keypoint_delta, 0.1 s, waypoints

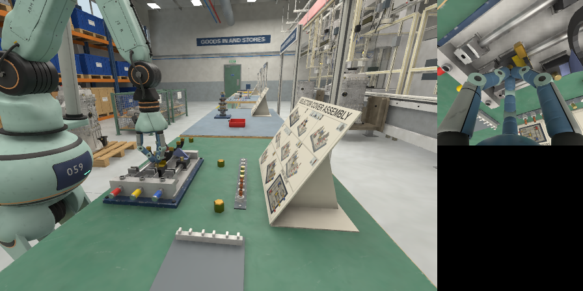R -206 228 618, 1 100 0, 92 -1 38, 3, tips 0 -9 147, 8 5 147, -9 5 147. Base. Camera 1120, 0 29 96, 100 2 0

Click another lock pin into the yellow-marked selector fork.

R500500500504501502495501498t500504500i496498500m504498500 B500500500
